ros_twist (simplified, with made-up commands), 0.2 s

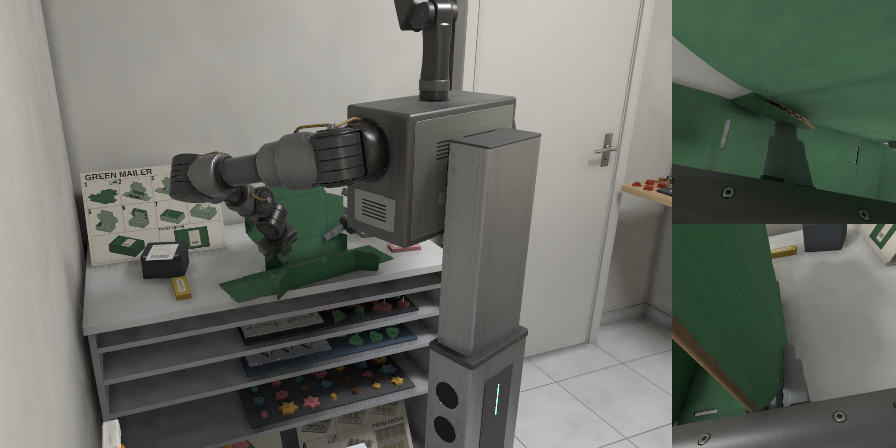R 553 -119 68, 14 90 -40, 99 -15 1, 3. L 553 53 44, 41 -43 -80, -12 -90 42, 0. Base. Camera -750 969 728, 71 -62 -34, -66 -75 -1

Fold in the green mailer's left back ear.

right_twist: {linear: {x: 0.000, y: 0.000, z: 0.000}, angular: {x: 0.00, y: 0.00, z: 0.00}}
right_gripper: {position: 0.000}
left_twist: {linear: {x: 0.000, y: 0.000, z: 0.000}, angular: {x: 0.00, y: 0.00, z: 0.00}}
left_gripper: {position: 0.000}
cmd_vel: {linear: {x: 0.000, y: 0.000}, angular: {z: 0.00}}
